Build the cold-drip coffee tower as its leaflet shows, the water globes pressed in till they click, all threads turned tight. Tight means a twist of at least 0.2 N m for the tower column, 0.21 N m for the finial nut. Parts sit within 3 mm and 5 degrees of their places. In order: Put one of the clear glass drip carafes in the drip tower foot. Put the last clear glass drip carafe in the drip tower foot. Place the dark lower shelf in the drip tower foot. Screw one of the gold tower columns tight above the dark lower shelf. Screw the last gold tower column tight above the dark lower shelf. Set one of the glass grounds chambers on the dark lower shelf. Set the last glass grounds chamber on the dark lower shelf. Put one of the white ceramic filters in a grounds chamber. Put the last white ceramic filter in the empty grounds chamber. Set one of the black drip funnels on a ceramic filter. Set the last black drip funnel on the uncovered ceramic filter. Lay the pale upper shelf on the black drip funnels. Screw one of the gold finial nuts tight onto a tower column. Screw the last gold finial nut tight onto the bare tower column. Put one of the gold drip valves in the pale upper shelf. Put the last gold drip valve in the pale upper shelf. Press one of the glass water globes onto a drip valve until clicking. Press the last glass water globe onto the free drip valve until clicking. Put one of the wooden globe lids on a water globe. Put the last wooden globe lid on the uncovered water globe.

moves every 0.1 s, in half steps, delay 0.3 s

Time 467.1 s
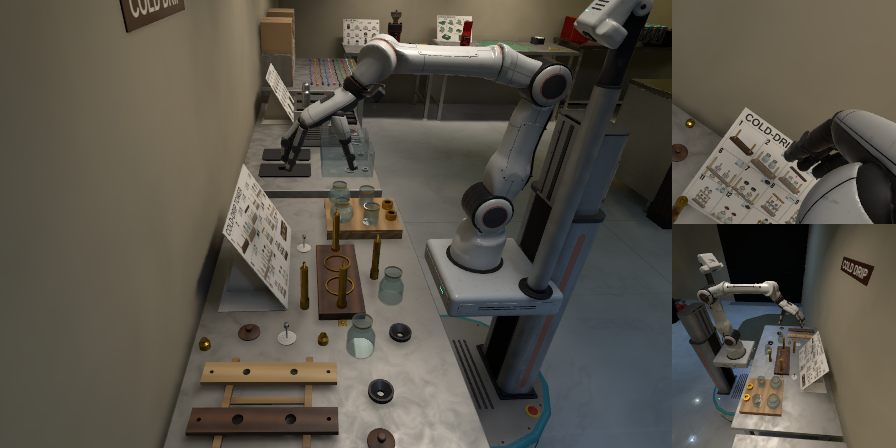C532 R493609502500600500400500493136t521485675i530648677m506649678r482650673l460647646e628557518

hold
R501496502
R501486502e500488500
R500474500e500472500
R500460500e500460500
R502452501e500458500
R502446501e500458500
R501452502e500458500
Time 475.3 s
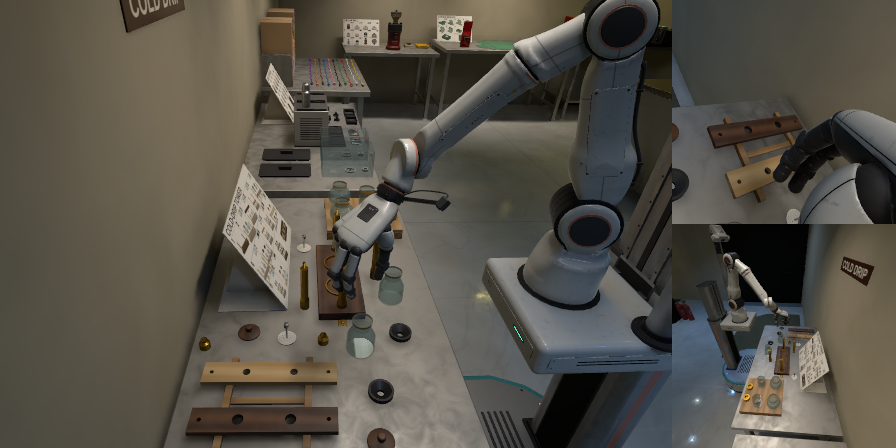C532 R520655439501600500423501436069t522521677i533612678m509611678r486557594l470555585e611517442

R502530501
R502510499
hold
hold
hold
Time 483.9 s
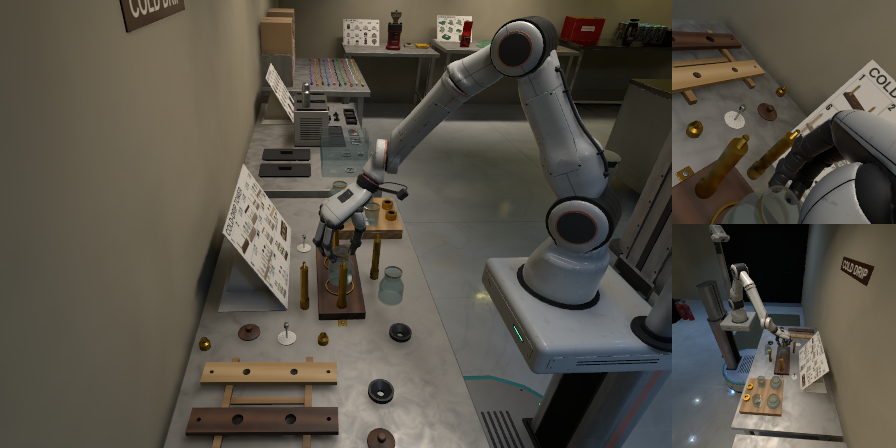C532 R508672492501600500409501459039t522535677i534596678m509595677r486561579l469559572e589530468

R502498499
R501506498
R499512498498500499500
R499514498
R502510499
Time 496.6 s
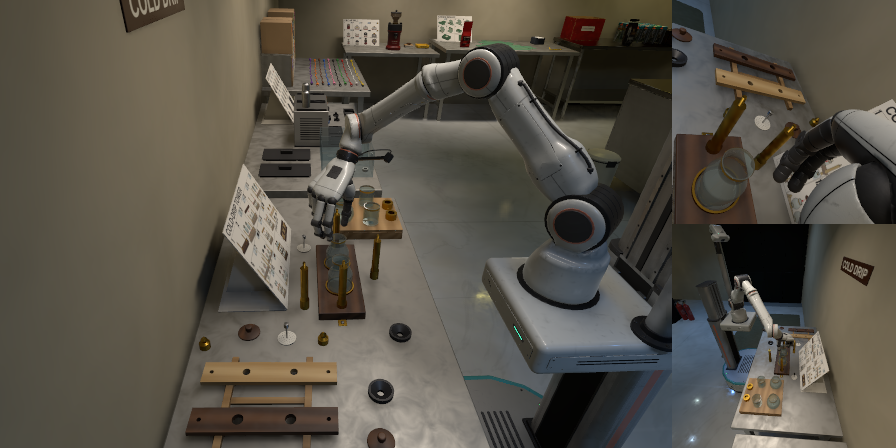C532 R503663510501600498443499418069t521521676i533611678m509612678r486557594l469556583e581544482

R473506402498484501500
R473512395498484501500
R473516393501484502500
R473518393501484502500
R471520394499482502500
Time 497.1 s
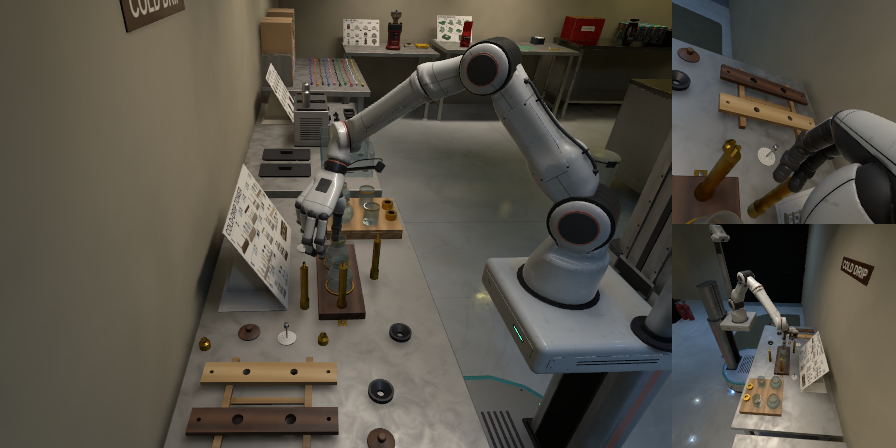C532 R497662487501600499453500412069t521521676i533611678m509612678r486557594l470556584e577540472

R473522395499482502500
R473524395499484502500
R473526395499484502500
R471526396499484502500
R471528396499484502500
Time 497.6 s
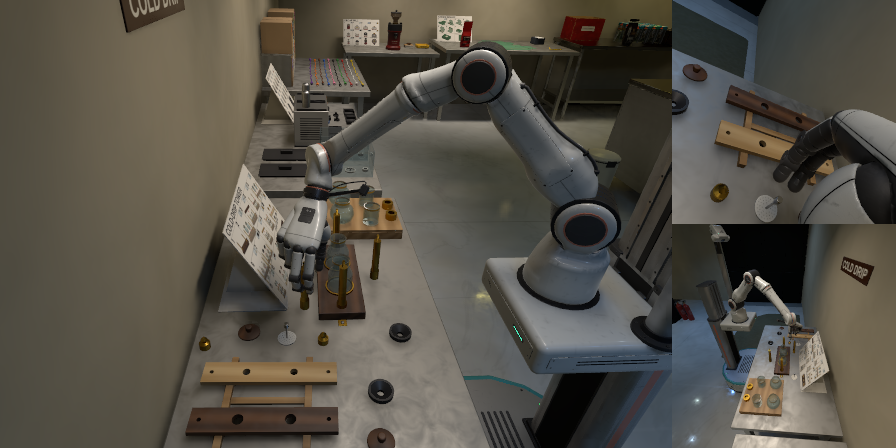C532 R489668458501600500468500405069t521521676i533611678m509612678r486557594l470556584e570541461

R474528397499484502500
R472528398499482502500
R472528398499482502500
R472530398499484502500
R472532400499486502500
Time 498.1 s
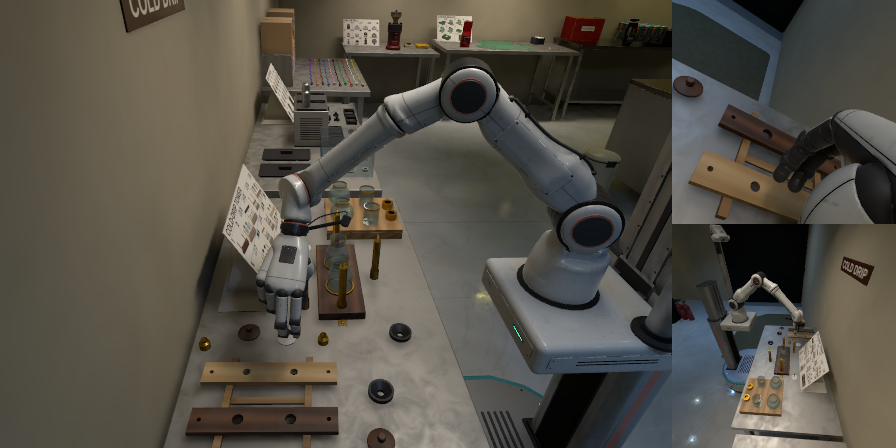C532 R481676430501600501483501401069t521521676i533611678m509612678r486557594l470556584e561547449

R472534398497486503500
R473534404497488503500
R475536411499492502500
R480536427499494502500
R487534452
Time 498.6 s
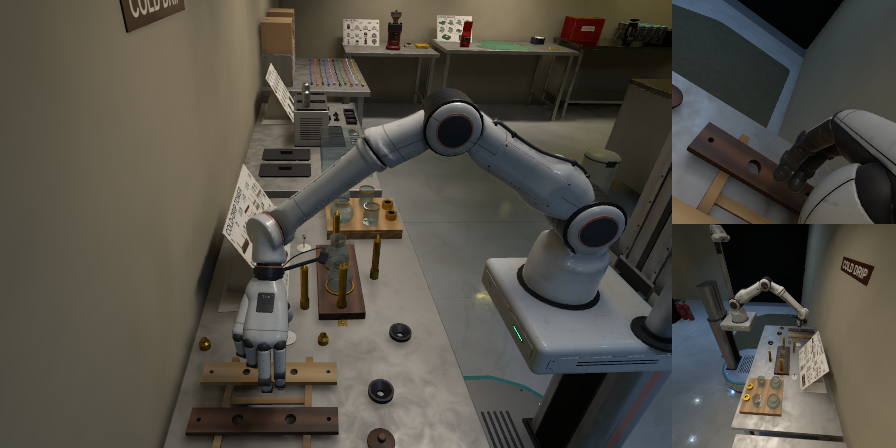C532 R474684402501600501499501400069t521521676i533611678m509612678r486557594l470556584e551559436

R492524477
R498510492
hold
hold
hold
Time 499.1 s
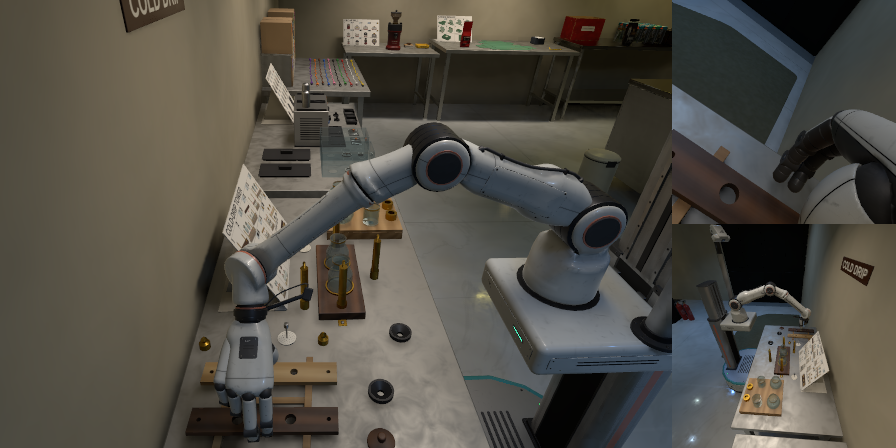C532 R469694385501600501504501400069t521521676i533611678m509612678r486557594l470556584e546571427

hold
R501498504
hold
R501498504
hold
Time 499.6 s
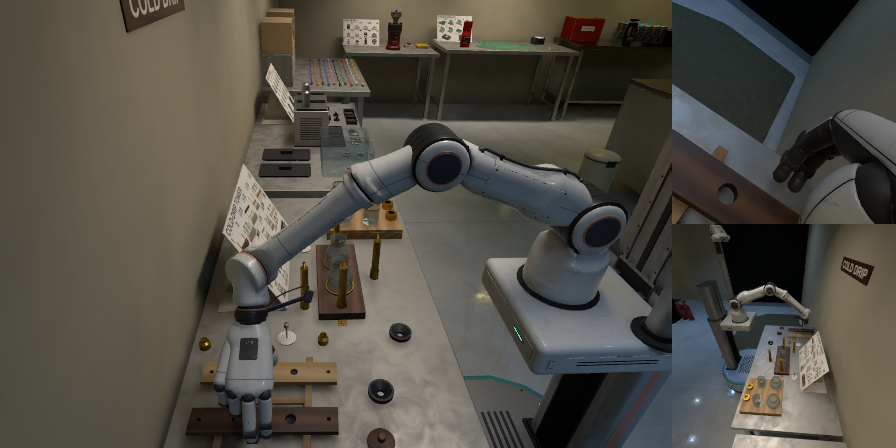C532 R469694385500600500503500400069t521521676i533611678m509612678r486557594l470556584e546570428

hold
hold
R502512501
R502526499
R502532499
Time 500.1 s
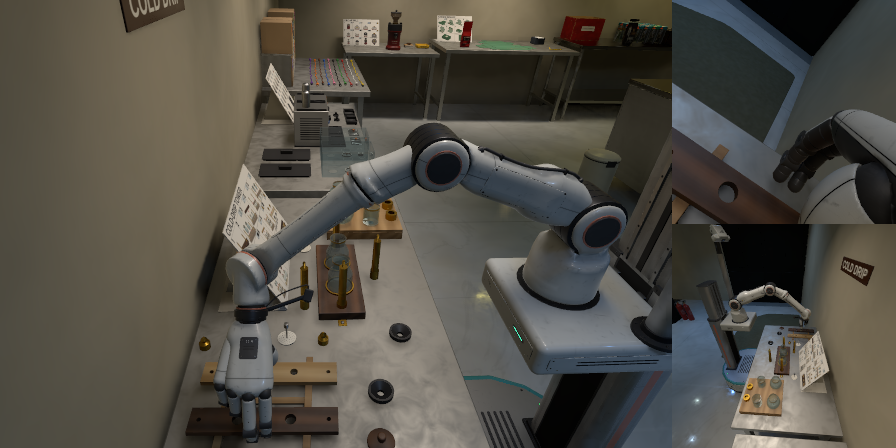C532 R469694385500600500503500400069t521521676i533611678m509612678r486557594l470556584e546570428

R500524500
R501516502
R502508501
R502502501
hold
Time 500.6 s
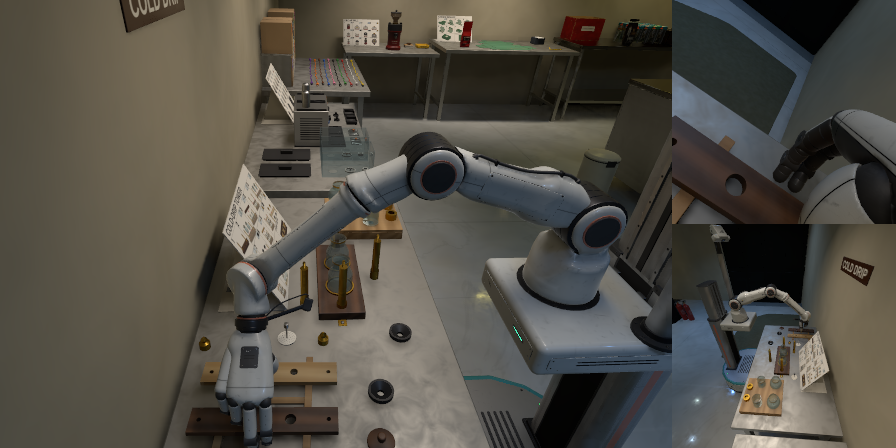C532 R469700385501600500503500400069t521521676i533611678m509612678r486557594l470556584e545575428

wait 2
Rt500505500i500495500m500495500
hold
Rt500505500i500495500m500495500
Rt500504500i500495500m500495500
Rt500504500i500495500m500495500
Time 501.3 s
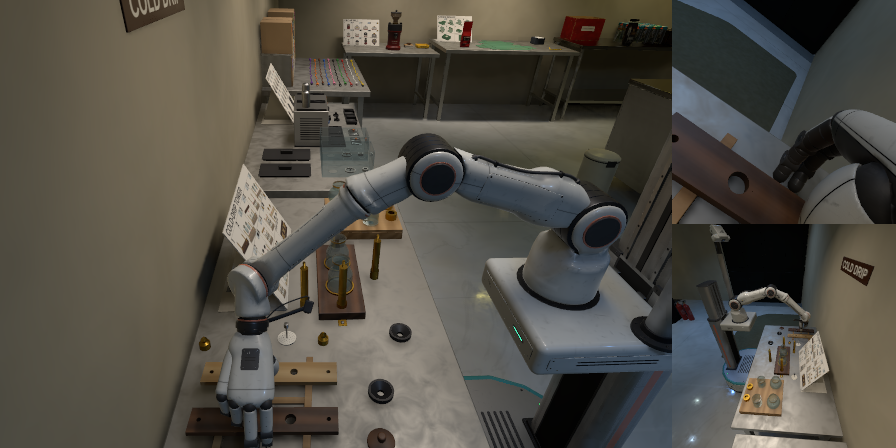C532 R469701385500600500503500400068t521522677i533611678m509611678r486557594l470556584e544575428

Ri500495500m500495500
Rt500504500i500501500m500495500
Rt500505499i500497499m500498499r500500499
R501498502t501514498i499493499m499494498r500500496l500500497
Rt502523495i499488498m499490496l501500496
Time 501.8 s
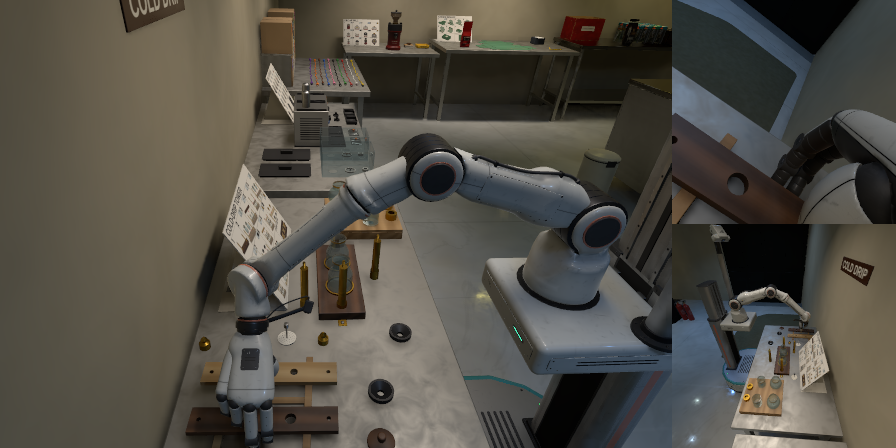C532 R469701385500600500503500400054t521528677i533603678m509603678r486557594l470556584e544575428

R501490502t502524495i499488498m499488497r500500496l501501496
R502476501t502525494i499487497m500487496r500500496l501501496
R503458503r500500496
R505446509500502500500r500501496l500501497
R508440521500506500500r500501496l500501497
R511440532500510500500
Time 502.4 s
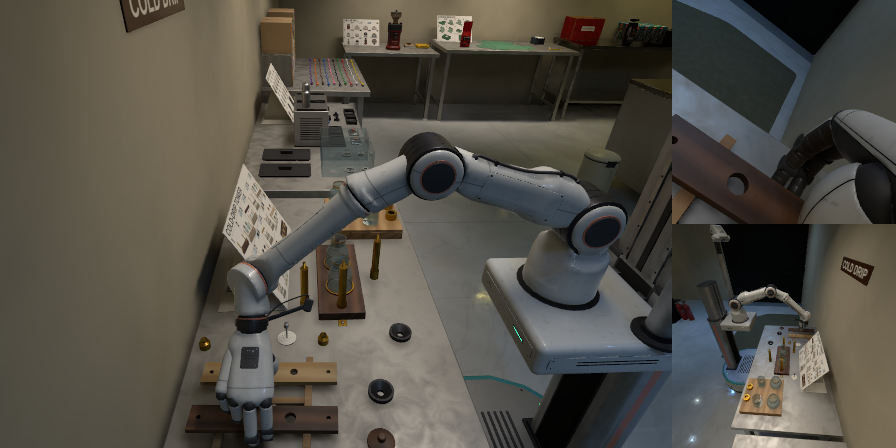C532 R469700385500600500503500400050t522530676i533602678m509602678r486557589l470557579e545574428

R514442544500514500500r499501496l500501497
R519446555500518500500
R523448566499524498500
R526450572499528498500r500502498l500501498
R526452578499532498500
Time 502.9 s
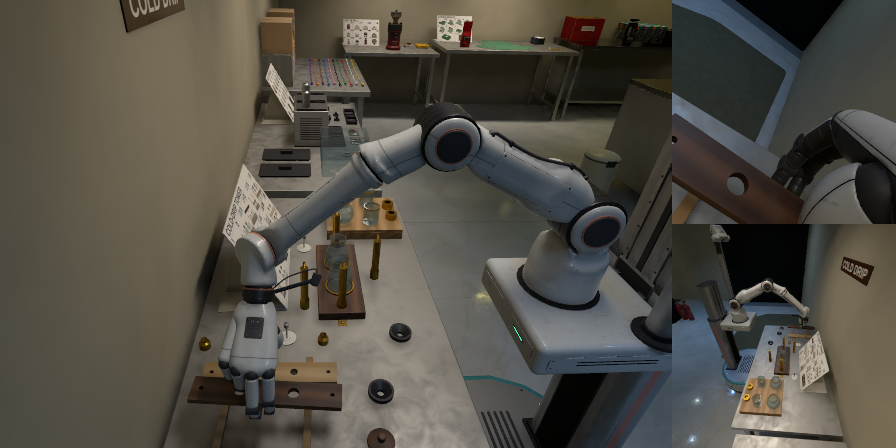C532 R471685392499600500496500400050t522530676i534602678m509602678r486558583l470558575e551560431

R529456581501534498500
R527460584502534499500r499502499
R529464583502534499500
R529468583501534498500
R530468585501534498500
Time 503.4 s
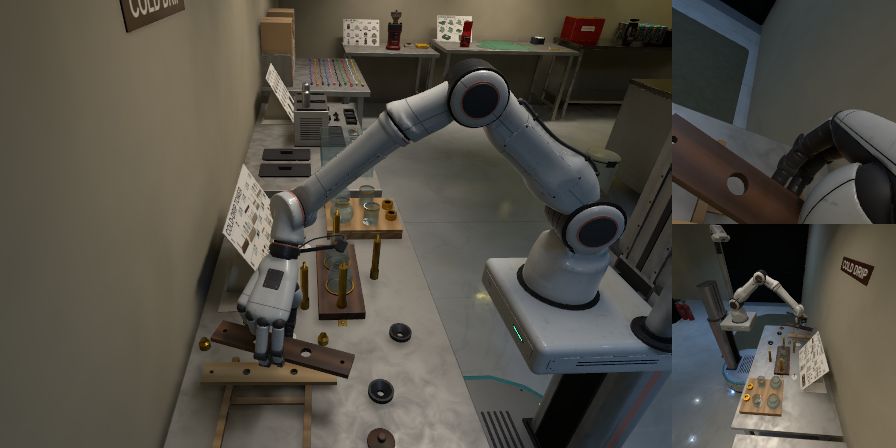C532 R477672411500600499469499405050t522530676i534602678m509602678r486560580l469560572e563543441

R528470586502534499500
R530472585502532499500
R530474585502532499500
R528474588502534499500
R530474587502534499500
